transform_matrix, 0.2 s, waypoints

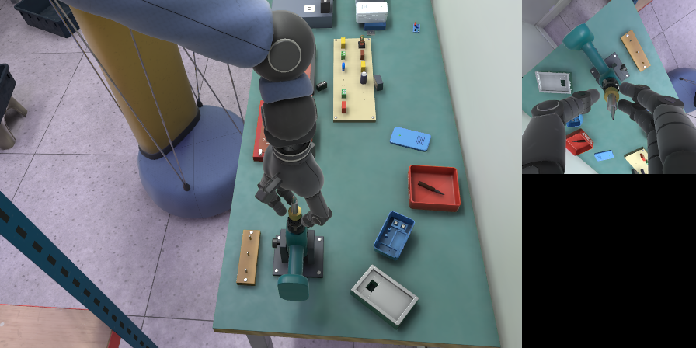R 856 -438 981, -1 1 -100, -99 15 1, 30, tips 0 -27 176, 15 26 178, -15 26 178. Base. Camera 1122 -799 1712, -41 43 -80, 81 57 -10
matrix: -0.149 -0.989 -0.006 0.856 -0.989 0.149 0.005 -0.438 -0.004 0.006 -1.000 0.981; gripper: 0.030; thumb: 0.000 -0.027 0.176; index: 0.015 0.026 0.178; middle: -0.015 0.026 0.178
base: 0.000 0.000 0.000

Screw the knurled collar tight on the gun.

matrix: 0.300 -0.954 -0.008 0.856 -0.954 -0.300 0.003 -0.437 -0.005 0.007 -1.000 0.982; gripper: 0.029; thumb: 0.000 -0.026 0.176
